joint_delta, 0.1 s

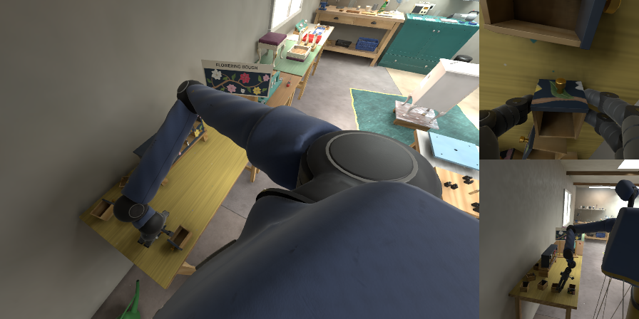R joints 78 11 -117 120 -66 -48 83, 530 93 49, 36 15 -92, -37 93 1, 65, tips 0 -44 177, 15 43 178, -15 43 178. Torso joints 906. Base. Camera 111 -55 864, 43 -42 -80, -70 -71 0

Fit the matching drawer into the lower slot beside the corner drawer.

R516497512518473514530485t500515497i500487498m500488498 B500500500
